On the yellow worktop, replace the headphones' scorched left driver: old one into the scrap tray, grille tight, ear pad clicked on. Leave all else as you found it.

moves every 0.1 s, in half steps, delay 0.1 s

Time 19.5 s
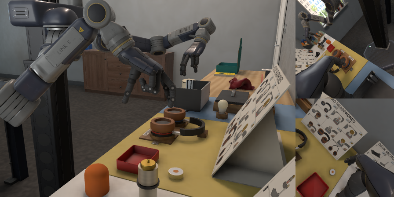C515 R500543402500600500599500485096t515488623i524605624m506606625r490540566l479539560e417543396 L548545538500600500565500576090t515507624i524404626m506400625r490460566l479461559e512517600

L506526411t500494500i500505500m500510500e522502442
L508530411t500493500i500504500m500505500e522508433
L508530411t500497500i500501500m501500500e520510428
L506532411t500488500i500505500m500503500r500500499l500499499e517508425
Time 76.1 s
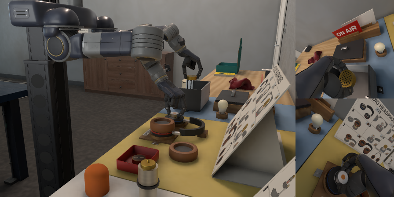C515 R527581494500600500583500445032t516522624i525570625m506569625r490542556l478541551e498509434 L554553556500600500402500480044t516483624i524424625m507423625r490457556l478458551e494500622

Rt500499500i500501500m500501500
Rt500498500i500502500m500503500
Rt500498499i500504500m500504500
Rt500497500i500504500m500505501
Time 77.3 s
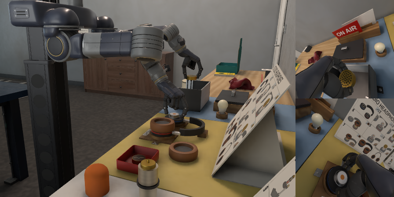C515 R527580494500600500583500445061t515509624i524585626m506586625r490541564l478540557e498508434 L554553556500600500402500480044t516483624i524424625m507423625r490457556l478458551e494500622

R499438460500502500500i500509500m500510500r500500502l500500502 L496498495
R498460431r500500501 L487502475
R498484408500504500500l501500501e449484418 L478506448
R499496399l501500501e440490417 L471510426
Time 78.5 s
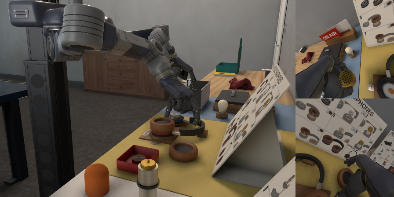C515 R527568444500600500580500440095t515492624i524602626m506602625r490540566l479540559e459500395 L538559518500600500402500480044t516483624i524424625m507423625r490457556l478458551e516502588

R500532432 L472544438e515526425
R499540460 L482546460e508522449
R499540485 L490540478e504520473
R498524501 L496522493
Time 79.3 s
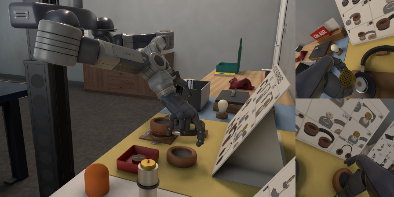C515 R527578425500600500579500438095t515492624i524602626m506602625r490540566l479540559e449507391 L531572500500600500402499480044t516483624i524424625m507423625r490457556l478458551e520509571

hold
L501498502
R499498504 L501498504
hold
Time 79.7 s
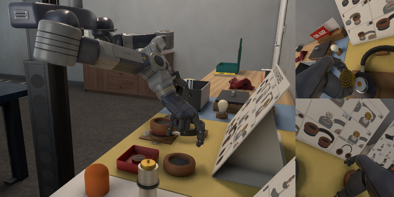C515 R527578425500600500579500438095t515492624i524602626m506602625r490540566l479540559e449507391 L531572500499600500402499480044t516483624i524424625m507423625r490457556l478458551e520509571

hold
hold
R494500489500510500500 L484504484
R492500477500520500500 L474512467
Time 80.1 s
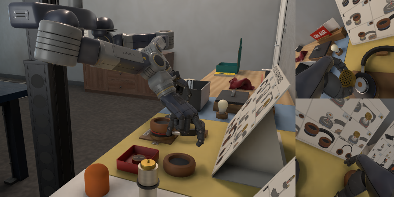C515 R527578425500600500578500437095t515492624i524602626m506602625r490540566l479540559e449507391 L531572500500600500402499480044t516483624i524424625m507423625r490457556l478458551e520509571

R488498466500528500500 L476524468
R487498460500532500500 L485532482
R488498458500534500500e497498499 L492528494
R488498458498534501500 L496520501
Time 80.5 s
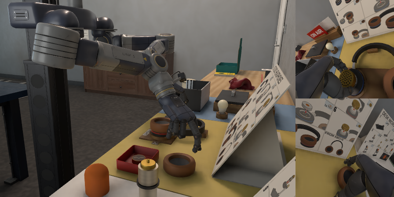C515 R525578417500600501562500422095t515492624i524602626m506602625r490540566l479540559e448508390 L527578494499600500402499480044t516483624i524424625m507423625r490457556l478458551e520513564

R486498460498532501500 L499514503
R488498464500530500500 L498512501500502500500
R490498470500524500500 L498506501499512498500e501494508
R493498479500518500500 L498500501500526500500
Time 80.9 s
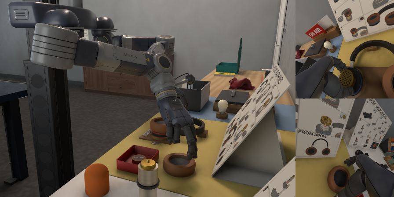C515 R522578408500600500542500409095t515492624i524602626m506602625r490540566l479540559e447508390 L527581494500600500402500481044t516483624i524424625m507423625r490457556l478458551e520515563

R494498489 L499500503500544500500
R497498499498502501500 L498500501500564500500e497484560
L497502503500584500500e492474581
L497502503498598501500
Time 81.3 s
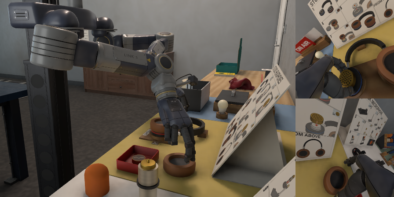C515 R522578406500600500537500407095t515492624i524602626m506602625r490540566l479540559e447509390 L527581494500600500402500521044t516483624i524424625m507423625r490457556l478458551e520512572

L497502503498600501500e478478585
L494502502500596500500e479462564
R498498501 L495502504500582500500e484454533
L497502503498566501500
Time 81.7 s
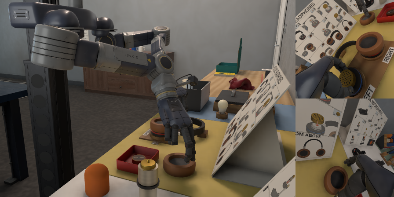C515 R522578406500600500537500407095t515492624i524602626m506602625r490540566l479540559e447509390 L527581494500600500435500576044t516483624i524424625m507423625r490457556l478458551e516505589

L497502503498556501500
L497502503500552500500
L498502501500556500500e500566519
L499502503501562502500e501596515
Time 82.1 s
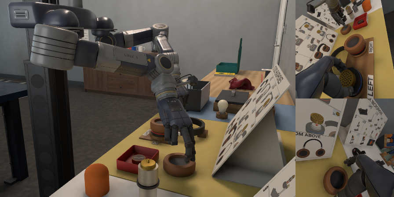C515 R522578406500600500537500407095t515492624i524602626m506602625r490540566l479540559e447509390 L527581494500600500475500597044t516483624i524424625m507423625r490457556l478458551e515502593

L497502503501566502500
L497502503500572500500
L496502501500586500500
L496502501501600502500e520534421
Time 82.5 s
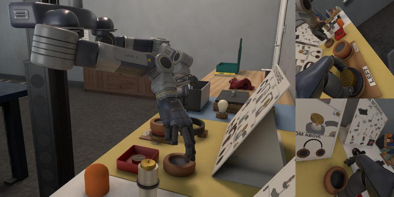C515 R522578406500600500537500407095t515492624i524602626m506602625r490540566l479540559e447509390 L527581494501600500532500595044t517483624i524424625m507423625r490457556l478458551e515519593

L496502501501606502500
L496502501500608500500e519500388
L496502501502610499500
L496502501502602499500t501472493i499514497m499515496e502484387
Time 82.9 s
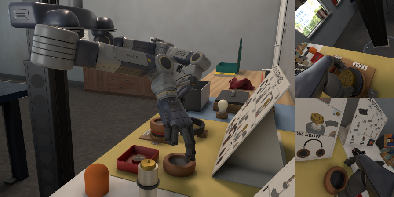C515 R522578406500600500537500407095t515492624i524602626m506602625r490540566l479540559e447509390 L527581494500600499590500543044t517483624i524424625m507423625r490457556l478458551e519523574

L496502501502582499500t500493499i500503499m500504499
L497500503502558499500t500501500i500499500m500499500
L497500503502530499500t500502500i499498500m501497500
L497500503502504499500t500503500i499496500m501496500
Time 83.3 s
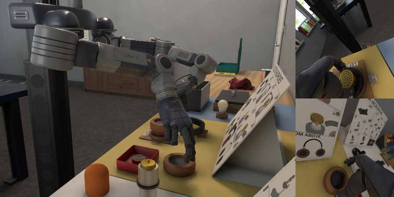C515 R522578406500600500537500407095t515492624i524602626m506602625r490540566l479540559e447509390 L527581494500600499600500490048t518485625i524422625m506422625r490457556l478458551e519521555

L499500504500482500500t499505499i500495500m500495500r500500501l500500501
L500498506500462500500t498508499i500492500m500493500r500501504l500500503e504502537
L500498506500436500500t498505500i500497500m499497500l500501503
L499498504500414500500t498501500i500499500r500502507l501502505e500514589
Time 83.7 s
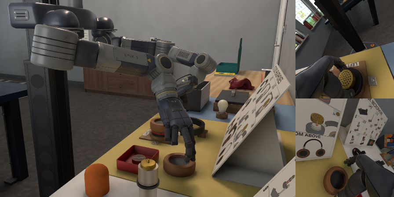C515 R522578406500600500537500407095t515492624i524602626m506602625r490540566l479540559e447509390 L527581495500600500599500510061t516491624i524416625m507416625r490458558l478459553e519521558

L497498503500400500500r500500504e495510603
L499498503498394501500r500500504
L499498503498392501500r500500502l500500502e480498604
L498496501498394501500r500500502
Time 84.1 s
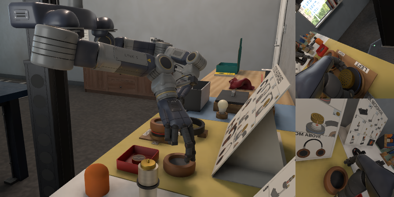C515 R522578406500600500537500407095t515492624i524602626m506602625r490540566l479540559e447509390 L527581495500600500565500576060t515491624i524416625m506416625r490459563l479460557e518524580

L496496501498408501500l500500502e483456567
L498498501497420499500r500500502e491430537
L498500501499428498500r500501501
L496498501500438500500r500501501
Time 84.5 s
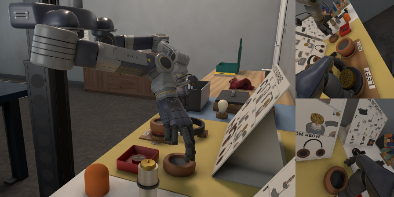C515 R522578406500600500537500407095t515492624i524602626m506602625r490540566l479540559e447509390 L527581495500600500503500600060t515491624i524416625m506416625r490459566l478461559e515514594

L496498501498444501500
L498500501498448501500e501458483
L496500501501446502500e504512494
L496500501501436502500e508568504
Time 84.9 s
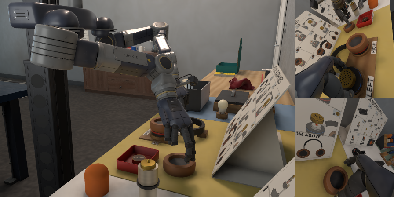C515 R522578406500600500537500407095t515492624i524602626m506602625r490540566l479540559e447509390 L527581495500600500462500592060t515491624i524416625m506416625r490460566l478460559e514500592

L501498502499426498500e511588490
L503496501499416498500
L500496500500402500500
L500500500500396500500t500497500i500501500e521530406
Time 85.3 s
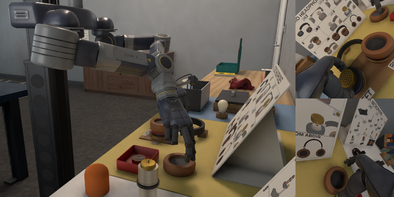C515 R522578406500600500537500407095t515492624i524602626m506602625r490540566l479540559e447509390 L527581495499600500417500556060t515491624i524416625m506416625r490460566l478460559e517514589

L500500500500402500500t501485499i500507500m500507499r500500498l501500499
L498500501502416499500t500497500i500501500m500501500r500499500l501500501e509520415
L497500503502440499500t501483498i499509499m500508499r500500499l500500499
L497500505502462499500t500503501i500500501m500500501r500500501l500500501
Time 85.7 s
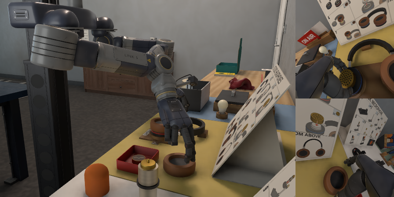C515 R522578406500600500537500407095t515492624i524602626m506602625r490540566l479540559e447509390 L527581494500600499400500492050t515484624i524419625m506419625r490459565l479461559e520520570

L497500503503482501500t500503501i500500501
Lt500505501i500499500
hold
Lt500501500i500501499
L499500503500502500500t500495500i500505500m500505500
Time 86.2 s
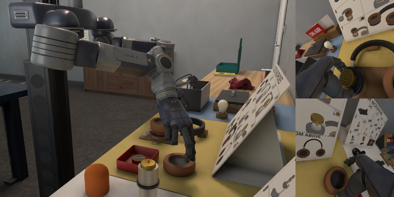C515 R522578406500600500537500407095t515492624i524602626m506602625r490540566l479540559e447509390 L527581495500600500402500480053t515487625i524419625m506420625r490460566l479461560e519522565

L499500503500510500500
L499498503500524500500i500499500m500505500
L498498501500546500500t500495499i500502500m500502499e501484546
L499500503500568500500t502479496i499510499m500509497r500500498l500500498e497476566
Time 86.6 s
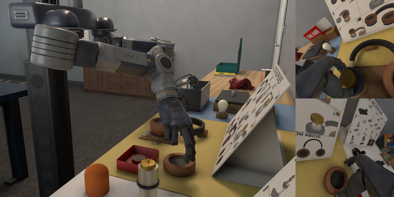C515 R522578406500600500537500407095t515492624i524602626m506602625r490540566l479540559e447509390 L527581495500600500401500489048t515485625i524421626m506423626r490460566l479461560e519521567

L499498503500590500500t503464489i498519496m500517494r500500497e490474590
L497498503498602501500t504459486i498522495m500520493l501500497e481476599
L497498503498602501500t503460486i498522495m500521493r500500497
Re503502501 L496498501498596501500t503463488i498521496m500520494r500500497l501499498e481456561
